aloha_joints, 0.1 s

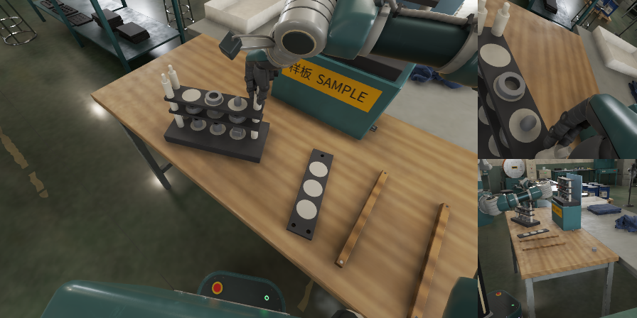R joints 105 33 -93 111 76 -68 54, 515 34 183, -2 -1 -100, 88 48 -2, 12, tips 15 31 124, 24 56 125, 6 60 125, -10 43 56, -22 42 51. Torso joints 615. Base. Camera 122 9 503, 54 9 -83, 17 -99 0
[1.837, 0.576, -1.614, 1.937, 1.319, -1.194, 0.948, 0.12, 0.015, 0.031, 0.124, 0.024, 0.056, 0.125, 0.006, 0.060, 0.125, -0.010, 0.043, 0.056, -0.022, 0.042, 0.051, 0.615, 0.000, 0.000, 0.000]

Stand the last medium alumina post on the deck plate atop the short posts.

[1.833, 0.577, -1.617, 1.938, 1.317, -1.193, 0.949, 0.14, 0.015, 0.031, 0.124, 0.024, 0.057, 0.125, 0.006, 0.061, 0.125, -0.011, 0.042, 0.056, -0.022, 0.042, 0.051, 0.614, 0.000, 0.000, 0.000]
